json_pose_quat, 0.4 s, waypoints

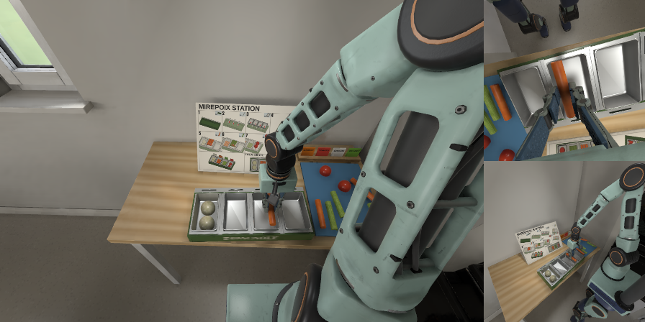R 341 33 982, 0 -1 -100, -1 100 -1, 20. Base. Camera -1 134 1580, 67 -1 -74, -1 -100 0
{"arm": {"position": [0.341, 0.033, 0.982], "rotation": [0.002, 0.004, -1.000, 0.005], "gripper": 0.020}, "base": [0.000, 0.000, 0.000]}

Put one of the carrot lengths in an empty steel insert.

{"arm": {"position": [0.357, 0.156, 0.964], "rotation": [0.001, 0.004, -1.000, -0.001], "gripper": 0.014}}
